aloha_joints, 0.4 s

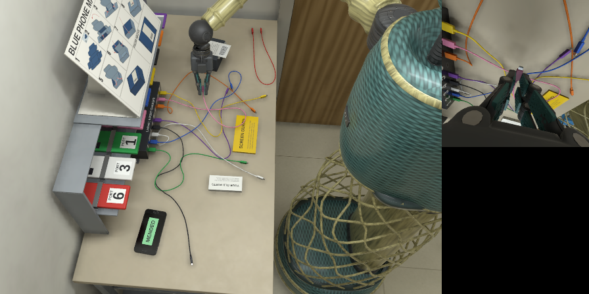R joints 89 67 68 109 -82 -58 122, 645 -335 100, -2 31 -95, -100 -7 -1, 11. Torso joints 821. Base. Camera 527 730 1396, 2 -52 -85, -100 -5 0
[1.546, 1.173, 1.194, 1.906, -1.433, -1.007, 2.128, 0.10, 0.821, 0.000, 0.000, 0.000]

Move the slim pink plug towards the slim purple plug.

[1.547, 1.225, 1.170, 1.876, -1.458, -0.949, 2.267, 0.00, 0.820, 0.000, 0.000, 0.000]
